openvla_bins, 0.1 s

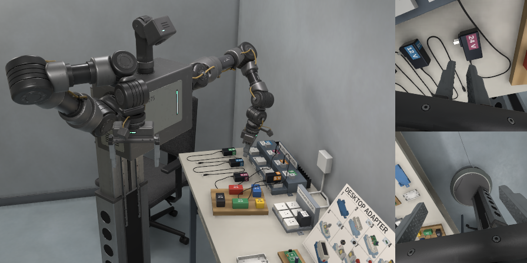R -178 88 1303, -1 90 43, -100 1 -5, 110. L 234 105 2198, -18 87 45, -33 38 -87, 19. Base. Camera 1179, 1 -90 -43

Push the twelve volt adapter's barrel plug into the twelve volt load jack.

128 128 128 128 128 128 255 121 136 121 132 117 139 43 128 128 128
